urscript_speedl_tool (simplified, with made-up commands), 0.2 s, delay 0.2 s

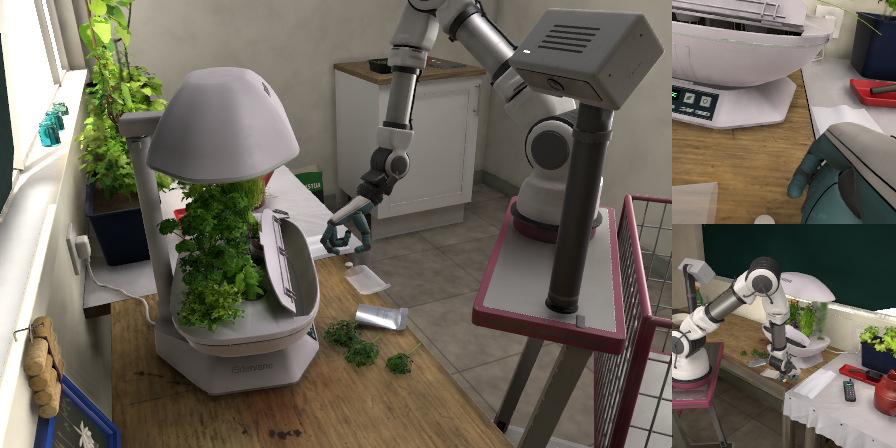R 12 568 1063, 4 90 -43, -100 0 -9, 18, tips 17 24 107, 17 70 108, 6 44 74, -10 40 66. Camera 588, -1 42 91, 100 3 0

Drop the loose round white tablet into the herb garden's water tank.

speedl(in_tool([-0.001, -0.002, 0.031, 0.00, 0.00, 0.00]), a=5)
rq_move(206)
set_thumb([0.000, 0.000, 0.000])
set_index([0.000, 0.000, 0.000])
set_middle([0.000, 0.000, 0.000])
set_ring([0.000, 0.000, 0.000])
